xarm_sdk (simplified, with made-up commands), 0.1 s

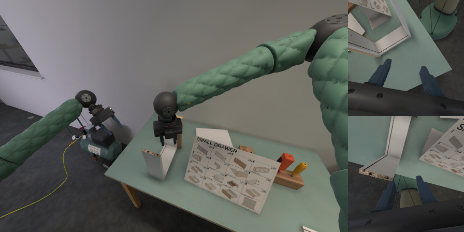R 510 25 364, 5 -1 -100, 16 -99 2, 44. L 644 332 311, -19 -51 -84, -45 80 -39, 62. Base. Camera 151 4 801, 78 -1 -62, 0 -100 0
right.set_servo_cartesian([509.6, 24.6, 364.4, 178.7, -2.5, 9.1])
right.set_gripper_position(338)
left.set_servo_cartesian([644.2, 332.2, 310.6, -154.9, -22.5, -160.8])
left.set_gripper_position(476)
base.move(0.0, 0.0, 0.0)

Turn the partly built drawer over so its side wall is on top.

right.set_servo_cartesian([511.8, -0.9, 377.3, 178.2, -2.2, 18.8])
left.set_servo_cartesian([661.6, 302.5, 285.9, -151.2, -29.5, -158.5])
base.move(0.1, 0.0, 0.0)
